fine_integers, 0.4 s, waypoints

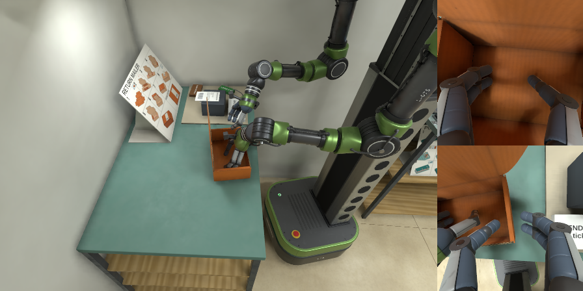R 482 -115 954, 48 -3 -88, -14 -99 -4, 34, tips 0 -26 145, 12 25 146, -12 26 146. L 534 22 882, 49 3 -87, -7 -100 -7, 60, tips 0 39 145, 12 -38 147, -12 -38 147. Base. Camera 673 651 1646, -11 -68 -73, -98 18 -2
48225,-11528,95377,-30305,2284,-7722,3412,0,-2560,14472,1151,2533,14604,-1152,2591,14590,53392,2172,88245,-29853,1260,-7825,5966,0,3896,14513,1152,-3784,14669,-1151,-3777,14655,0,0,0

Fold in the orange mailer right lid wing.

47794,-14040,96793,-28941,4986,-4898,3956,0,-2895,14577,1152,2794,14709,-1152,2804,14696,53186,2255,87021,-29899,1292,-7613,6355,0,4350,14560,1152,-3745,14660,-1151,-3654,14815,2,-10,-2
